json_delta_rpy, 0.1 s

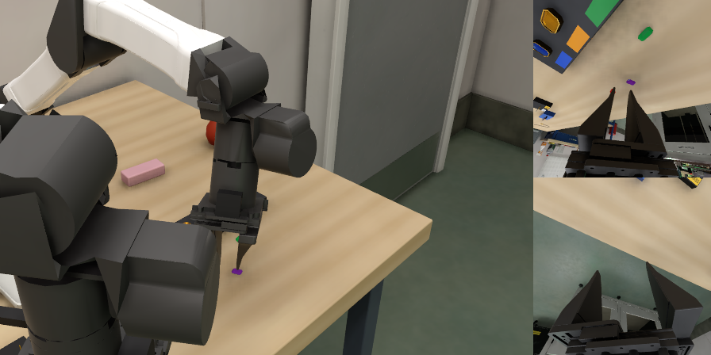R 397 -295 972, -3 2 -100, -5 100 2, 75. L 481 41 879, -5 -36 -93, 100 4 -7, 23. Camera 604 -558 1400, -10 84 -54, 99 14 2

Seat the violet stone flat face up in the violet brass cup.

{"left": {"position": {"x": 0.3, "y": 2.7, "z": 1.7}, "rotation": {"roll": -0.4, "pitch": 2.8, "yaw": 7.7}}}
